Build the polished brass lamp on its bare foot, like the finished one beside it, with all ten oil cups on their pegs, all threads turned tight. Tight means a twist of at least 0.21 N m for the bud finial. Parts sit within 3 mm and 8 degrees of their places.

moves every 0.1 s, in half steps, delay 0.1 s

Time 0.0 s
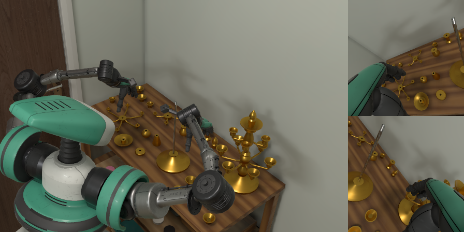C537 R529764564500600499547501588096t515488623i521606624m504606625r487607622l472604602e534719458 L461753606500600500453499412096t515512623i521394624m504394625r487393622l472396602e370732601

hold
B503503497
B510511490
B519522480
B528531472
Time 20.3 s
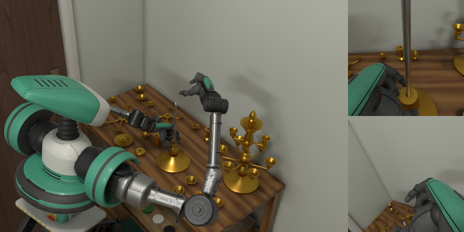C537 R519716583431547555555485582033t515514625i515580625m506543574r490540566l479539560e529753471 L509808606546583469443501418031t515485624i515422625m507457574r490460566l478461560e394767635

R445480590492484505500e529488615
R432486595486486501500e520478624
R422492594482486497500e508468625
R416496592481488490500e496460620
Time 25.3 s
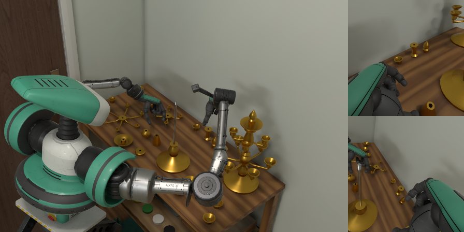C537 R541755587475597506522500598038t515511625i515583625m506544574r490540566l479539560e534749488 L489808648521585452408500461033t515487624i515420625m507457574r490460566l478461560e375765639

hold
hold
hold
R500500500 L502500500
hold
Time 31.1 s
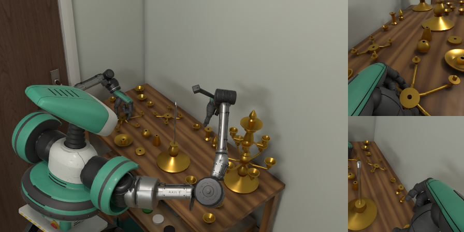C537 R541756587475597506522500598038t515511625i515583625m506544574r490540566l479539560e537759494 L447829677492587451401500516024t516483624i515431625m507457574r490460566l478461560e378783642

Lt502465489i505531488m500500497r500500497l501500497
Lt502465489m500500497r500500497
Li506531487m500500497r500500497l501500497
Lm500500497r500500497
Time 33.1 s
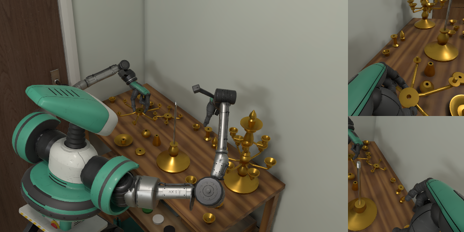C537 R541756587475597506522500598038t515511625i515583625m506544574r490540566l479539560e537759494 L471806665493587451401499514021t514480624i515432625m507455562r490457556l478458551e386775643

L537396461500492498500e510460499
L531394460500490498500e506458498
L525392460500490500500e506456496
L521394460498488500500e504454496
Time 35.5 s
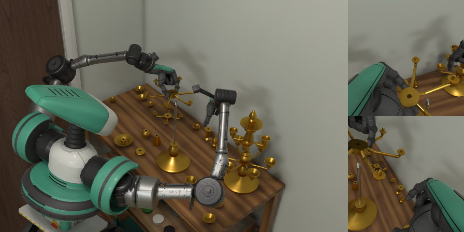C537 R541756587475597506522500598038t515511625i515583625m506544574r490540566l479539560e537759494 L506746615534587463427500432021t517480624i515432625m507455562r490457556l478458551e392733632

L500496496
L503496490
L503496486
L503496486500502500500
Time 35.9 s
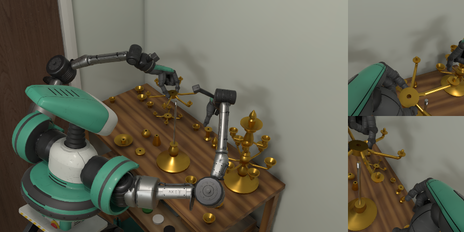C537 R541756587475597506522500598038t515511625i515583625m506544574r490540566l479539560e537759494 L506746614534587463427500432021t515479624i515432625m507455562r490457556l478458551e392733632

L503496488
L503498488
L503498488
L503496488
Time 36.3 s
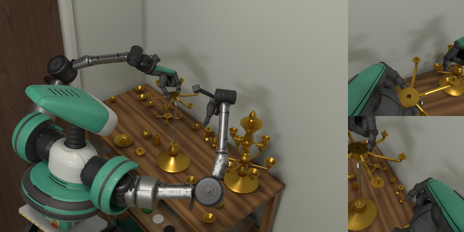C537 R541756587475597506522500598038t515511625i515583625m506544574r490540566l479539560e537759494 L507746612533587463426500433021t515479624i515432625m507455562r490457556l478458551e393733632

L503496488
L503496488
L503496488
L503496488500502498500
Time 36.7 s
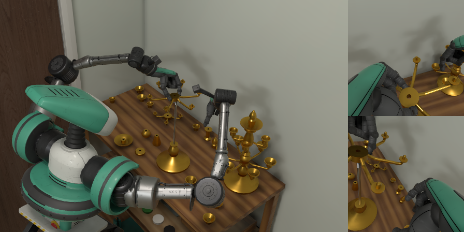C537 R541756587475597506522500598038t515511625i515583625m506544574r490540566l479539560e537759494 L508746610533587463426500433021t515479624i515432625m507455562r490457556l478458551e395732631

L503496488e500494496
L503498488e502492494
L503496488
L503500492
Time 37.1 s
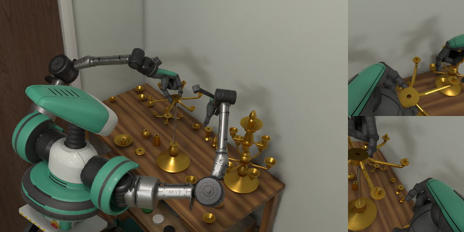C537 R541756587475597506522500598038t515511625i515583625m506544574r490540566l479539560e537759494 L509746607534586463425500433021t515479624i515432625m507455562r490457556l478458551e395732630

L502504498
L500510500
L498510500
L496508502
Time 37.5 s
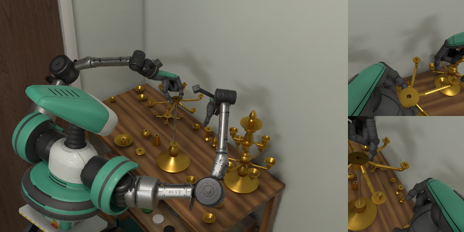C537 R541756587475597506522500598038t515511625i515583625m506544574r490540566l479539560e537759494 L510748606534586463425500433021t515479624i515432625m507455562r490457556l478458551e396732630

L498506500
L498508500
L498510500
L498508500
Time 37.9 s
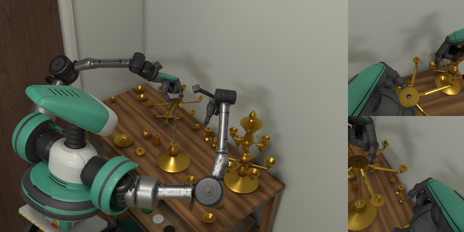C537 R541756587475597506522500598038t515511625i515583625m506544574r490540566l479539560e537759494 L510750607534586463426500433021t515479624i515432625m507455562r490457556l478458551e395733631

L498508500
L500512500
L500490500
L498482500
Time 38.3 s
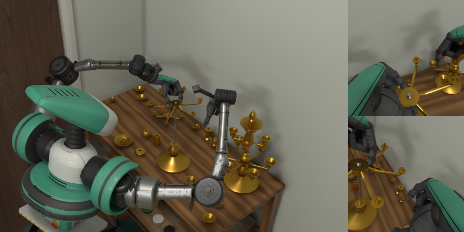C537 R541756587475597506522500598038t515511625i515583625m506544574r490540566l479539560e537759494 L510753607534586463426500433021t516479624i515432625m507455562r490457556l478458551e395734632

hold
hold
hold
hold
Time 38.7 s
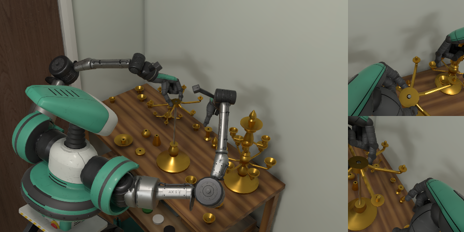C537 R541756587475597506522500598038t515511625i515583625m506544574r490540566l479539560e537759494 L509751607534586463426500433021t515479624i515432625m507455562r490457556l478458551e395733631

L498498500500500496500
L496498500503500486500
L494498498507500489500t505466488
L498496496514500505500
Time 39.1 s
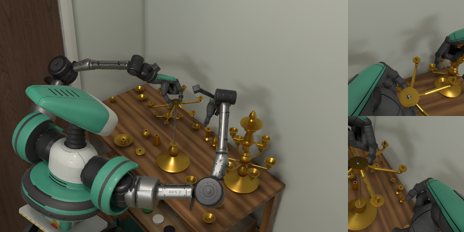C537 R541756587475597506522500598038t515511625i515583625m506544574r490540566l479539560e537759494 L509751607538585464426505433021t515479624i515432625m507455562r490457556l478458551e394734632

L504494496508500521500
L506496500494500524500
L502496504481500513500
L497498508477500492500
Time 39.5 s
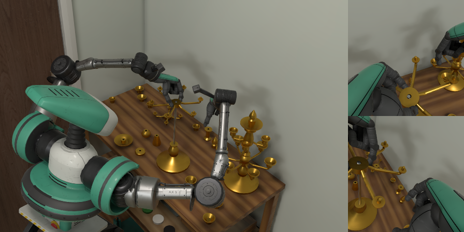C537 R541756587475597506522500598038t515511625i515583625m506544574r490540566l479539560e537759494 L510751606528589465425497433021t517479624i515432625m507455562r490457556l478458551e398732630

L494500506488498479500
L492498499506498476500e463504513
L496496498515500487500t502466488e480490500
L500494498510500505500
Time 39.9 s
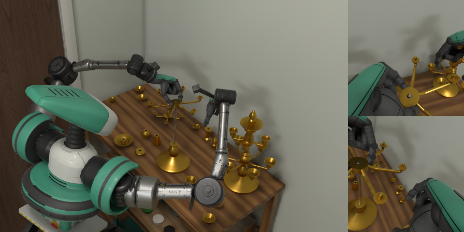C537 R541756587475597506522500598038t515511625i515583625m506544574r490540566l479539560e537759494 L509751607539584461426503433021t517479624i515432625m507455562r490457556l478458551e393735633

L502496498501500514500
L502504500
L500506500
hold
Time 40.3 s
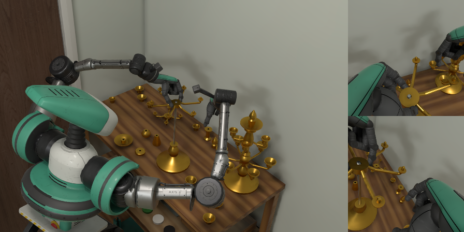C537 R541756587475597506522500598038t515511625i515583625m506544574r490540566l479539560e537759494 L510752607533587463425500433021t516479624i515432625m507455562r490457556l478458551e395733631

hold
hold
L498496500
hold
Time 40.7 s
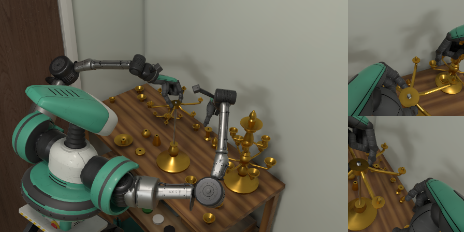C537 R541756587475597506522500598038t515511625i515583625m506544574r490540566l479539560e537759494 L510752607533587463426500433021t516479624i515432625m507455562r490457556l478458551e395734631

hold
hold
hold
L496518500
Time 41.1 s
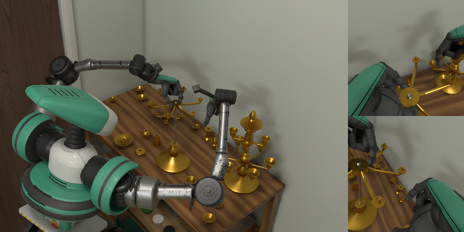C537 R541756587475597506522500598038t515511625i515583625m506544574r490540566l479539560e537759494 L510752607533587463426500433021t516479624i515432625m507455562r490457556l478458551e395734632

L498544500
L498576500e491520513
L498592502
L498602502
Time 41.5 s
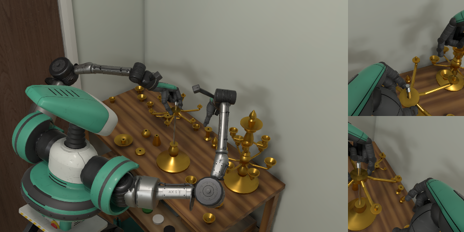C537 R541756587475597506522500598038t515511625i515583625m506544574r490540566l479539560e537759494 L509764607533587463426500433021t516479624i515432625m507455562r490457556l478458551e394736633

L498602502
L498604502e499534514
L500602502e503530512
L500596502e503534510
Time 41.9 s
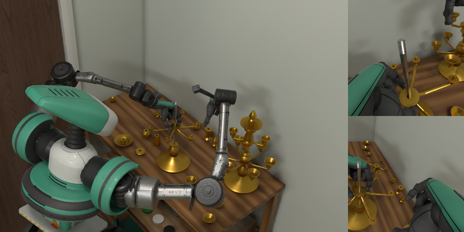C537 R541756587475597506522500598038t515511625i515583625m506544574r490540566l479539560e537759494 L509786607533587463425500433021t516479624i515432625m507455562r490457556l478458551e393744637

L498582502e505532508
L498562502
L498544502t501474493i504525492
L500516502t500491498i501509498
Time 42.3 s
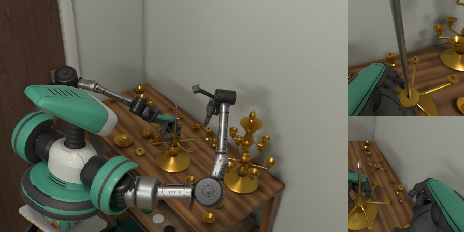C537 R541756587475597506522500598038t515511625i515583625m506544574r490540566l479539560e537759494 L509802606533587463425500433021t517479624i515432625m507455562r490457556l478458551e395751639

L498502502502498500500t500501500i500499500
Lt500501500
L500498502500500500500t500501500i500498500
Lt500501500i500498500
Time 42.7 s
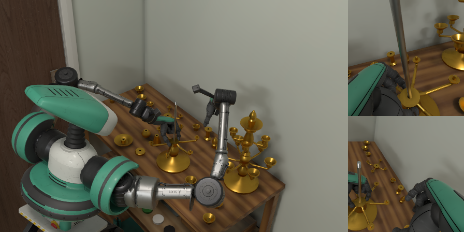C537 R541756587475597506522500598038t515511625i515583625m506544574r490540566l479539560e537759494 L509803607534587464426501433025t517482624i514430625m507455562r490457556l478458551e395752639

Lt499504500i500494500m500500502r500501501l500501501
Lt499507500i501491500m500501506r500501502
Lt499505500m500502507r500502506l500501504
Lt499501500i500496500m499501507r500501504l501502505
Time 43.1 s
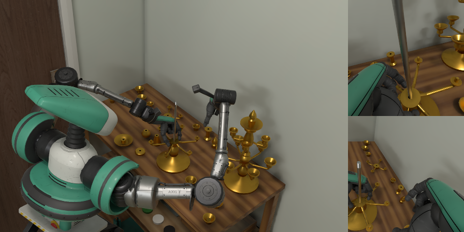C537 R541756587475597506522500598038t515511625i515583625m506544574r490540566l479539560e537759494 L509803607534587463426500433033t516488624i515422625m507456567r490458557l478459552e395752639

L498498500m499500506r500503504l501501505
L498484502500506500500t499498500r500502503
L496468506500512500500t499501500i500498500r500501503l500500503
L493446517500518500500t500501500
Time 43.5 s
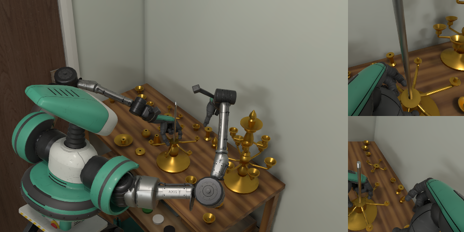C537 R541756587475597506522500598038t515511625i515583625m506544574r490540566l479539560e537759494 L509801607533587462424500435034t515487624i515420625m506457574r490461563l479461557e394751639

L488432529500524500500
L482428549500532500500i500499500r500499501
L475438566500534500500r500499501
L468466580500536500500r500499501
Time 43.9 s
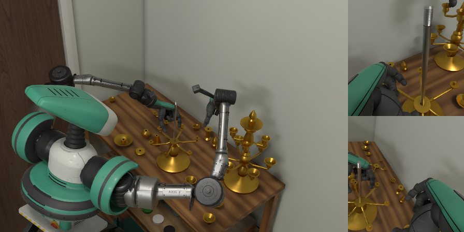C537 R541756587475597506522500598038t515511625i515583625m506544574r490540566l479539560e537759494 L506788615525587457413500450036t515488624i515418625m506457574r490460565l478461559e389750640

L461496583500536502500
L457526581500538502500r500500501e483548511
L454544573500538500500e485550509
L453558562500536500500e488550505
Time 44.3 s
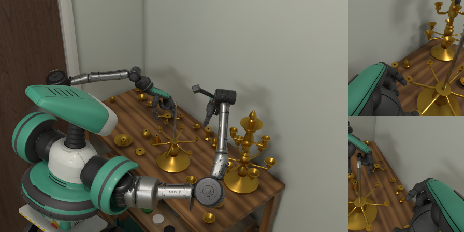C537 R541756587475597506522500598038t515511625i515583625m506544574r490540566l479539560e537759494 L497788631513587451404499474036t515488624i515418625m506457574r490460566l478461559e385759642

L453562556502536500500e494546502
L452568548502536500500e500542500
L450572542500536500500e504542500
L451570538500536500500e506536498
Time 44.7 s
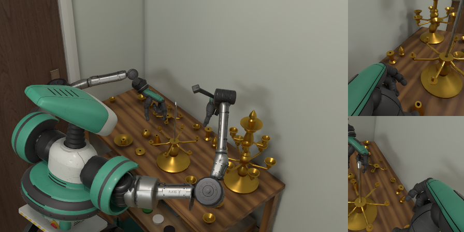C537 R541756587475597506522500598038t515511625i515583625m506544574r490540566l479539560e537759494 L487802642500586450400500499036t515488624i515418625m506457574r490460566l478461559e383768643

L453566534502534500500
L462550525502526500500
L473534516500516500500
L485516507500508500500
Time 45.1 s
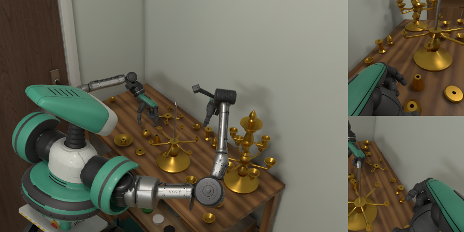C537 R541756587475597506522500598038t515511625i515583625m506544574r490540566l479539560e537759494 L478814649490587451402500519036t515488624i515418625m506457574r490460566l478461559e385775643

hold
L500500500
hold
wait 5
L504516494
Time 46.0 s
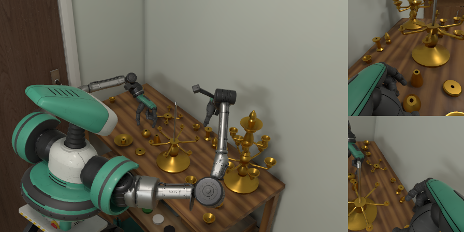C537 R541756587475597506522500598038t515511625i515583625m506544574r490540566l479539560e537759494 L477815649489587451402500521036t515488624i515418625m506457574r490460566l478461559e385776643

L505534490
L505550492
L502550496t500497500i500503500
L500540498t500495500i500505500
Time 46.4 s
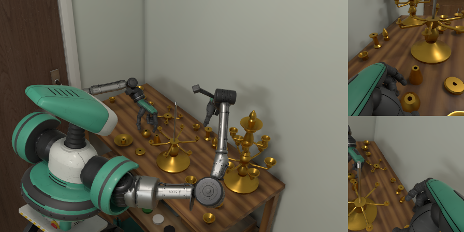C537 R541756587475597506522500598038t515511625i515583625m506544574r490540566l479539560e537759494 L478823648489586451402500521036t515488624i515418625m506457574r490460566l478461559e385779642

L500526500i500505500
L500512500t500496500i500505500
Lt499501500i500505500
Lt500501500i500505500
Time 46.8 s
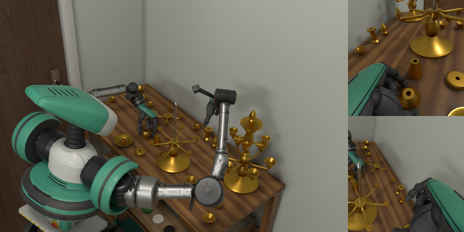C537 R541756587475597506522500598038t515511625i515583625m506544574r490540566l479539560e537759494 L478828648489587451402500521029t515484624i515424625m506457574r490460566l478461559e386782642

Li500505500
Li500505500
Li500506500
Lt500498500i500502500
Lt501485498i502513496m500500499r500500498l501500499
Lt502472494i504524491m500500497r500500497l501500497
L500500500500502500500t503465490i505532487r500500497
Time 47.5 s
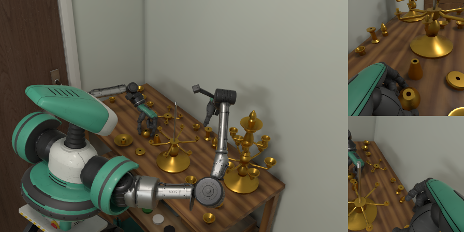C537 R541756587475597506522500598038t515511625i515583625m506544574r490540566l479539560e537759494 L478828648489587451402500521025t515484624i515431625m506457573r490460566l479461559e386782642

L500498500m500500497r500500497l501500497
Lt503466490m500500497r500500497
L500494500i506532488m500500497r500500497l500499498
L508478499500496500500m500500497r500500497l500500498e500482504
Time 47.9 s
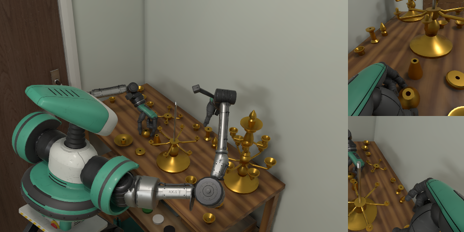C537 R541756587475597506522500598038t515511625i515583625m506544574r490540566l479539560e537759494 L478828648489587451403500522023t515482624i515432625m506457569r490460562l479461555e386782642

L518454495500492500500
L533428493500486500500i506532487m500500497r500499497l500499498
L541406489500484500500
L541396485502484500500
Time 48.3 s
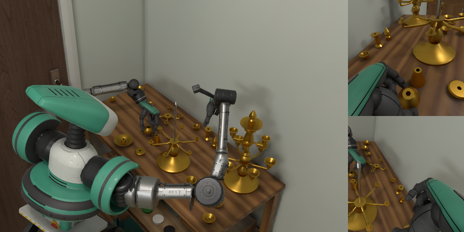C537 R541756588475597506522500598038t515511625i515583625m506544574r490540566l479539560e537759494 L481820647491586451401500517023t515482624i514431625m506457566r491460558l479460553e387778642

L540394481500484500500m500499498r499499499l500499499e514450499
L536394479500484500500e512448497
L534390479500484500500e516448495
L534392477500486500500m500499499r500498499e519450491
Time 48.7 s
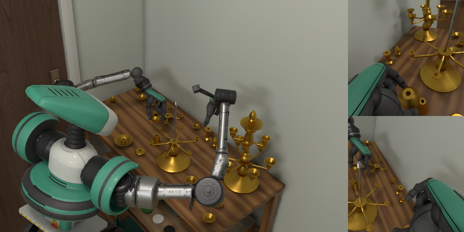C537 R541756587475597506522500598038t515511625i515583625m506544574r490540566l479539560e537759494 L490799644497587450400499505023t515482624i514431625m506456563r490459557l478459551e390768642

L534394475500488500500e527448490
L534394471500488498500e529446488
L535396467500488500500e531448482
L537396463500488500500e534448477
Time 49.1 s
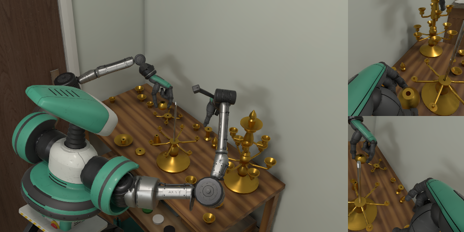C537 R541756587475597506522500598038t515511625i515583625m506544574r490540566l479539560e537759494 L498778639501587450400499496024t515482624i514431625m506455562r490457556l478458551e395758640

L538400455500490500500e540448473
Re500500500 L538408447500492498500e536448471
L539414439500492500500e537452467
L536420429500492498500e531448466
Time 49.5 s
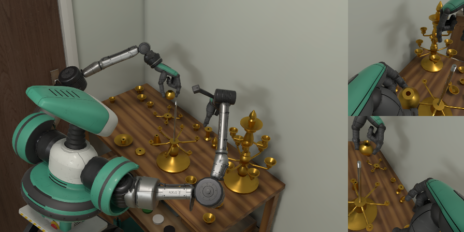C537 R541756587475597505522500598038t515511625i515583625m506544574r490540566l479539560e537760494 L506758630505587451401499489024t515482624i514431625m506455562r490457556l478458551e403747635

L530440424500492500500
L523460436
L516470455
L506488476500498500500
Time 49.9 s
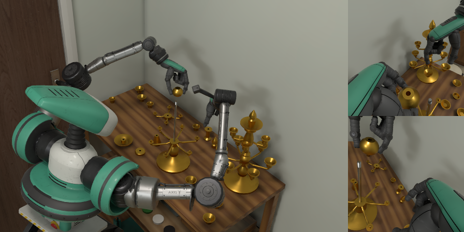C537 R541756587475597506522500598038t515511625i515583625m506544574r490540566l479539560e537759494 L512745616507587451401499484024t515482624i514431625m506455562r490457556l478458551e408739628

L501494490
hold
hold
hold
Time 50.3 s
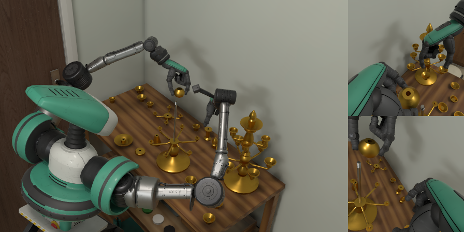C537 R541756587475597506522500598038t515511625i515583625m506544574r490540566l479539560e537759494 L513743613508587451401499483024t515482624i514431625m506455562r490457556l478458551e409737627

L496498496
L495498492
L493500489
L493500489498500498500t502466490
L493500489
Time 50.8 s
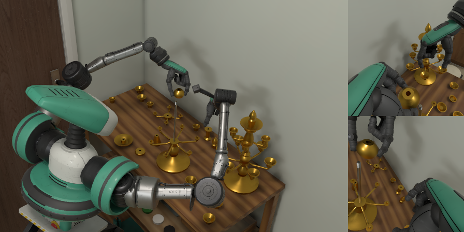C537 R541756587475597506522500598038t515511625i515583625m506544574r490540566l479539560e537759494 L513744611508587451401499483024t515482624i514431625m506455562r490457556l478458551e408738628

L495498490
L495498488
L495498488
L493500487
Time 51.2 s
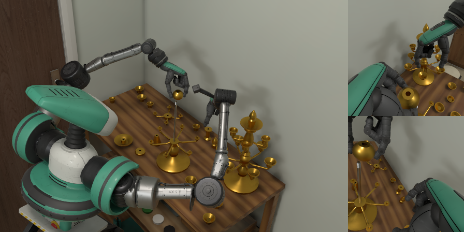C537 R541756587475597506522500598038t515511625i515583625m506544574r490540566l479539560e537759494 L512744609509586450401500483024t514482624i514431625m506455562r490457556l478458551e406738629

L493500489
L493500489
L497500492
L498504494
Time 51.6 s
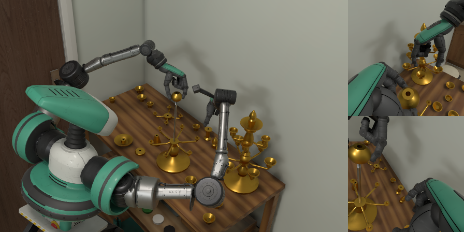C537 R541756587475597506522500598038t515511625i515583625m506544574r490540566l479539560e537759494 L511745607509586450401500483024t514482624i514431625m506455562r490457556l478458551e405738630

L500506496
L500510498
L500510500
L500512500
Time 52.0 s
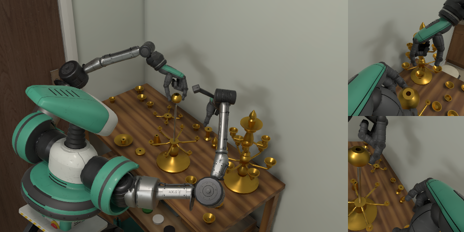C537 R541756587475597506522500598038t515511625i515583625m506544574r490540566l479539560e537759494 L511746606509587451401500483024t514482624i514431625m506455562r490457556l478458551e405739630

L500508500
L500510500
L500510500e494498502
L500510500
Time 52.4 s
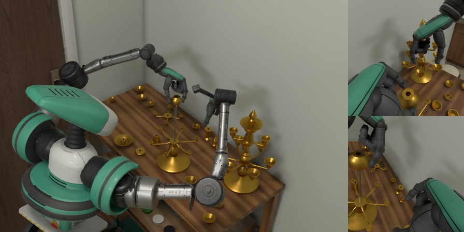C537 R541756587475597506522500598038t515511625i515583625m506544574r490540566l479539560e537759494 L511749606509586450401500483024t514482624i514431625m506455562r490457556l478458551e404740631

L500510498
L500498500
hold
hold
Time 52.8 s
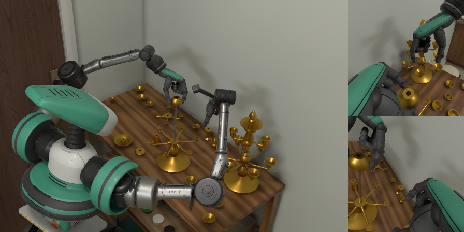C537 R541756587475597506522500598038t515511625i515583625m506544574r490540566l479539560e537759494 L510749606509586450401500483024t515482624i515431625m506455562r490457556l478458551e403739631

hold
hold
hold
L500498498
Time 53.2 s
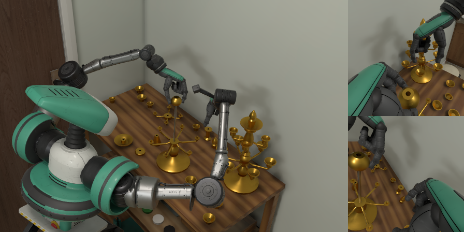C537 R541756587475597506522500598038t515511625i515583625m506544574r490540566l479539560e537759494 L511749606509586450401500483024t514482624i515431625m506455562r490457556l478458551e404739631

L500500498501500508500
L500500498501500516500
L500500502493500507500
L496498506483498491500
